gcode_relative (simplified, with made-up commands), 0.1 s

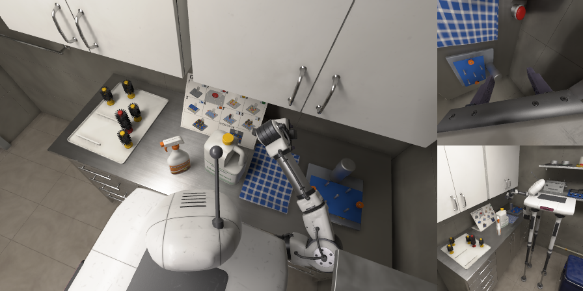R 658 -171 356, 59 -37 -72, 80 37 46, 70. Base. Camera 68 -71 1124, 51 16 -85, 34 -94 3

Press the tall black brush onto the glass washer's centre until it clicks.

M100 (base) -1.1 8.1 0.4
